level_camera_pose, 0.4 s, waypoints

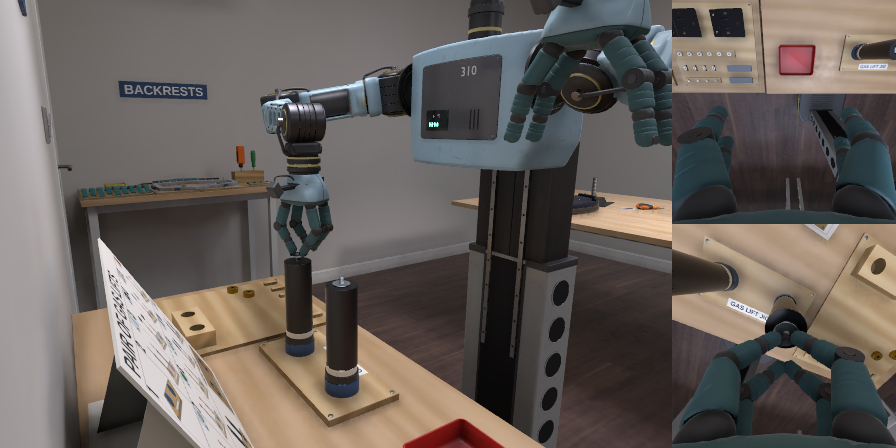R -58 211 792, 0 100 0, -83 0 55, 9, tips 18 -10 130, 19 15 130, -19 6 130, -19 -5 130. L 242 4 447, 0 100 0, -51 0 86, 112, tips 19 66 131, 19 -66 131, -19 -66 131, -19 66 131. Base. Camera 416, 0 21 98, 100 0 0
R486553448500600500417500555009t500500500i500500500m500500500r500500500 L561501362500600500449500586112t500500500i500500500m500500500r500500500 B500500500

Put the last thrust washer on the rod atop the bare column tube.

R486555448500600500417500555000t500508497i500489496m500487494r500513494
